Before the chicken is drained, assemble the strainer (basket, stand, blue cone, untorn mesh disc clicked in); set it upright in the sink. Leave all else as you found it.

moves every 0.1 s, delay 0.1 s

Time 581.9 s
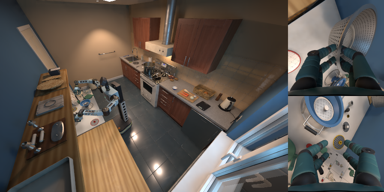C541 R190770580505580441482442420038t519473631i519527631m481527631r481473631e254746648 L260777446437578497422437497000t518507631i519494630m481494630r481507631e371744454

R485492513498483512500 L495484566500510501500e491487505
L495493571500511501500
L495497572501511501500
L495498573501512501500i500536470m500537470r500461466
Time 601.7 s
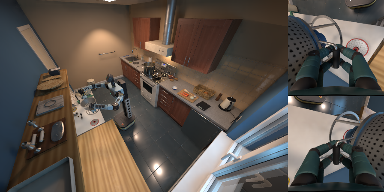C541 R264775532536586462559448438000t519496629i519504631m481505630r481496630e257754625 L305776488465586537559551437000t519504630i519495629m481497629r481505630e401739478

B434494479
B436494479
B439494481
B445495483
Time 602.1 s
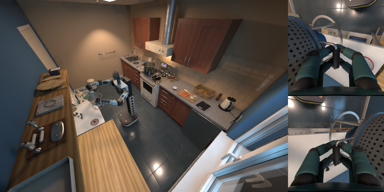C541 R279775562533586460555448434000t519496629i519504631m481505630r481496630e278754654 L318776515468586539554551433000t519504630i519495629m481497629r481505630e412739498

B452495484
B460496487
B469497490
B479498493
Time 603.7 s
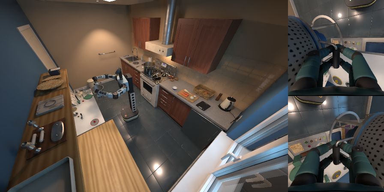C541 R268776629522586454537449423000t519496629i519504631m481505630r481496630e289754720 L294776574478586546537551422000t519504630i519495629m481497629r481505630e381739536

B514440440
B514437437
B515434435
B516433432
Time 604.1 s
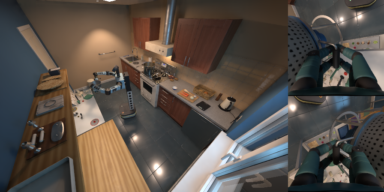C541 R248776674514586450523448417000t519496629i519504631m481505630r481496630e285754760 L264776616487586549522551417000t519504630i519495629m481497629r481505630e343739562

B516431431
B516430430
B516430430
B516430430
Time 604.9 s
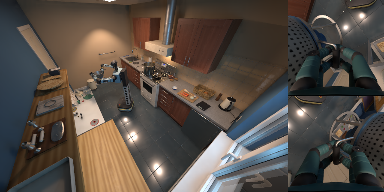C541 R236776788492586449487448415000t519496629i519504631m481505630r481496630e305754850 L227776728508586550486551415000t519504630i519495629m481497629r481505630e277739646

B514441441
B513445445
B513449449
B512454453
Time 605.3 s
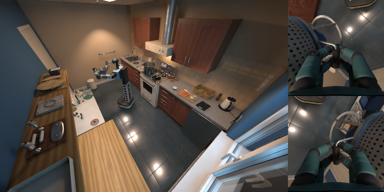C541 R246776836483585451472448419000t519496629i519504631m481505630r481496630e325754885 L226776779517586548471551419000t519504630i519495629m481497629r481505630e261739690

B510459459
B509464464
B508470470
B507476476
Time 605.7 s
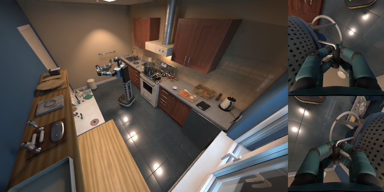C541 R259776869477585454462448424000t519496629i519504631m481505630r481496630e343754907 L231776816523586545461551423000t519504630i519495629m481497629r481505630e254739722

B505482482
B503489488
B501495495
B502500498
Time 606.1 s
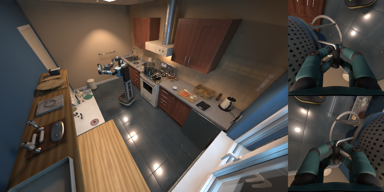C541 R265776884474585455457448426000t519496629i519504631m481505630r481496630e352754916 L235776832526586544456551426000t519504630i519495629m481497629r481505630e252739737

B504502497
B506504493
B509505489
B513507486
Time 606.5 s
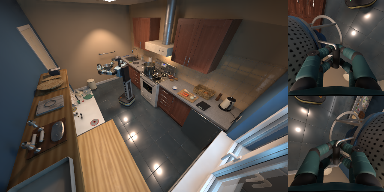C541 R265775884473586456456448426000t519496629i519504631m481505630r481496630e352754917 L234776833526586544455551427000t519504630i519495629m481497629r481505630e250739739

B516509483
B518510480
B521511477
B524513474
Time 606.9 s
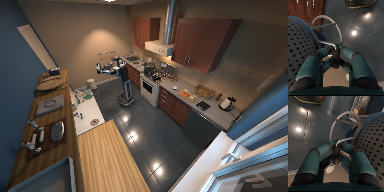C541 R262776890471586457452448429000t519496629i519504631m481505630r481496630e350754917 L228776840529586542452551429000t519504630i519495629m481497629r481505630e239739745

B526514471
B529515468
B532517465
B534518462
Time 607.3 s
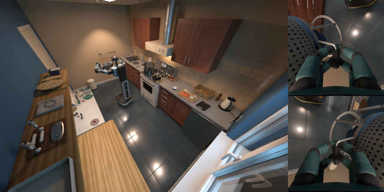C541 R258775899467586460446448433000t519496629i519504631m481505630r481496630e348754919 L220776852532586540446551433000t519504630i519495629m481497629r481505630e223739757

B536519460
B539520457
B542521455
B544522453
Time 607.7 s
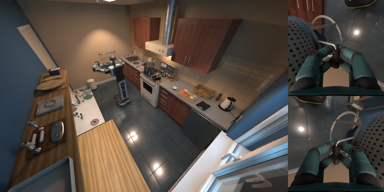C541 R254775912463586464439448440000t519496629i519504631m481505630r481496630e346754921 L211776870537586535438551441000t519504630i519495629m481497629r481505630e201739775

B545523450
B547524448
B549525446
B551526444
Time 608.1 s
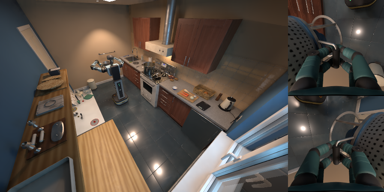C541 R251776929458586470430448450000t519496629i519504631m481505630r481496630e343754924 L202776894542586529430551451000t519504630i519495629m481497629r481505630e178739802

L500498499500499499500 B553527443
B554527442
B555527440
B556528438
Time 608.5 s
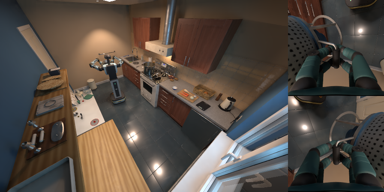C541 R250775949453586478423448463000t519496629i519504631m481505630r481496630e341754928 L196776923547586522423552463000t519504630i519495629m481497629r481505630e157739836

B557528437
B558529437
B559529437
B560529436
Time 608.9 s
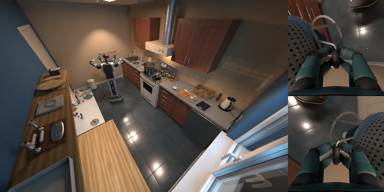C541 R255775970450586487417448478000t519496629i519504631m481505630r481496630e339754932 L196776955550586513417552479000t519504630i519495629m481497629r481505630e141739877

B560529435
B560530434
L501497498501500500500 B560530434
L500497498 B560529435
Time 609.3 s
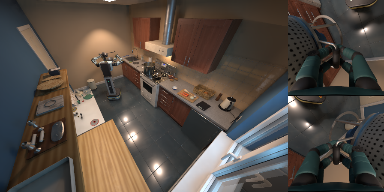C541 R262776991448586497414448495000t519496629i519504631m481505630r481496630e338754937 L202776988552586502415552495000t519504630i519495629m481497629r481505630e133739922

B560529436
B559529436
B558529436
B558529436
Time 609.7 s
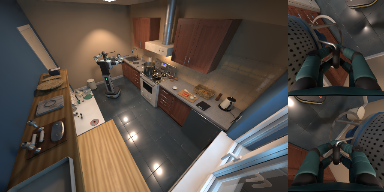C541 R275776999449586508415448512000t519496629i519504631m481505630r481496630e338754942 L215776999551585492416552513000t519504630i519495629m481497629r481505630e134739968

B558529437
B556528439
B555527441
B554527442
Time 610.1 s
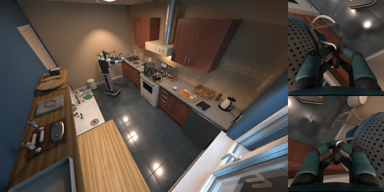C541 R290776999451586517419448528000t519496629i519504631m481505630r481496630e339754947 L233776999549585483420552529000t519504630i519495629m481497629r481505630e143739999

B552526443
B551525444
B549525446
B547524448
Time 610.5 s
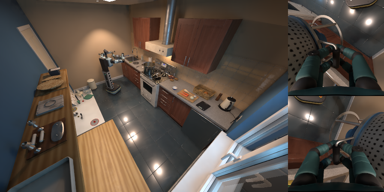C541 R306775999455586526425448542000t519496629i519504631m481505630r481496630e340754951 L254776999545585474426552542000t519504630i519495629m481497629r481505630e160739999

B545523451
B543522453
B541521455
B539520457
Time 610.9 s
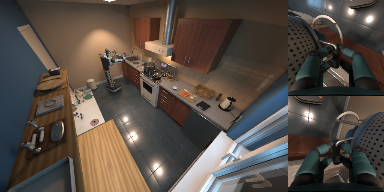C541 R322776999460586532433448553000t519496629i519504631m481505630r481496630e342754955 L274776999541585468433552553000t519504630i519495629m481497629r481505630e178739999

B537519460
B534518463
B531517466
B529515468
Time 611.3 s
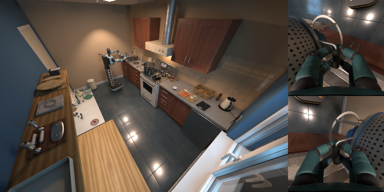C541 R335776999464586537440448561000t519496629i519504631m481505630r481496630e345754958 L293776999536585463440552561000t519504630i519495629m481497629r481505630e197739999

B526514471
B523513474
B521511477
B518509480
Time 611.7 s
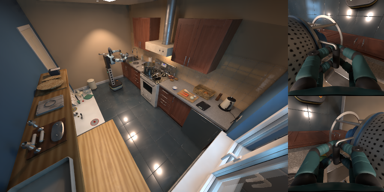C541 R345776999467586540446448566000t519496629i519504631m481505630r481496630e346754959 L307776999533585460446552566000t519504630i519495629m481497629r481505630e212739999

B515508483
B512507487
B509505490
B506503493
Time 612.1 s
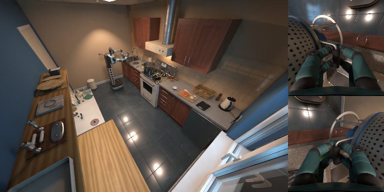C541 R351776999469586542449448569000t519496629i519504631m481505630r481496630e347754960 L316776999531585458450552569000t519504630i519495629m481497629r481505630e222739999

hold
hold
hold
hold
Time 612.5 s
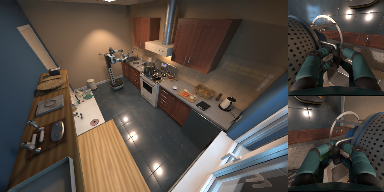C541 R353776999470586542450448569000t519496629i519504631m481505630r481496630e348754960 L318776999530585458450552570000t519504630i519495629m481497629r481505630e224739999

hold
hold
B502501500
B508502500
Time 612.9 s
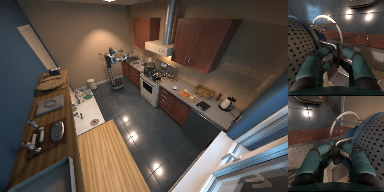C541 R353776999470586542450448569000t519496629i519504631m481505630r481496630e347754960 L318776999530585458450552570000t519504630i519495629m481497629r481505630e224739999

B517504499
B527507499
B535509499
B541511499
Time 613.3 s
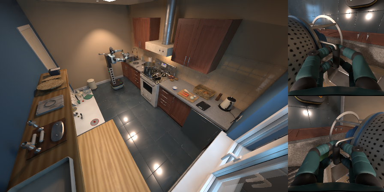C541 R357775999470586542450448569000t519496629i519504631m481505630r481496630e352754966 L322775999530586458451552570000t519504630i519495629m481497629r481505630e229739999

B545512499
B548513499
B550513499
B551513499
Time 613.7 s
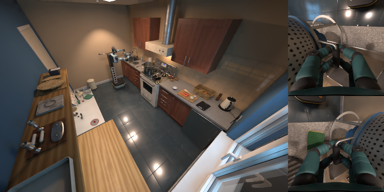C541 R370776999470586542450448570000t519496629i519504631m481505630r481496630e364754981 L335776999530585458451552570000t519504630i519495629m481497629r481505630e242739999

B549512499
B545511498
B540510498
B533509499
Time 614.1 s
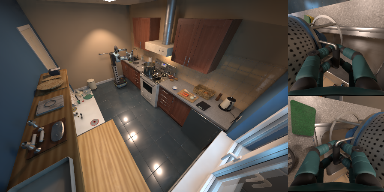C541 R385776999470586542451448570000t519496629i519504631m481505630r481496630e379754997 L350776999530585457451552570000t519504630i519495629m481497629r481505630e257739999

B525507500
B516504500
B508502500
hold
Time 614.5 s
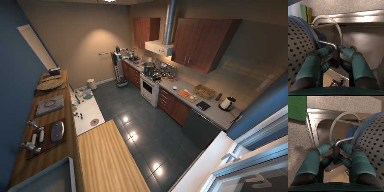C541 R392776999470586542451448570000t519496629i519504631m481505630r481496630e386754999 L358776999530585457451552570000t519504630i519495629m481497629r481505630e264739999

hold
hold
hold
hold
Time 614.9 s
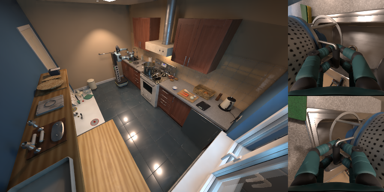C541 R392775999471586543451448570000t519496629i519504631m481505630r481496630e386754999 L358775999530585458451552570000t519504630i519495629m481497629r481505630e265739999

hold
hold
hold
R506504503 L505504504
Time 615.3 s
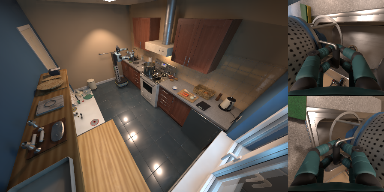C541 R393776999470586542451448570000t519496629i519504631m481505630r481496630e386754999 L358776999530585458451552570000t519504630i519495629m481497629r481505630e265739999

R514512509 L513512510
R521521515 L520521516
R523527518 L522527520
R518533520 L516532522
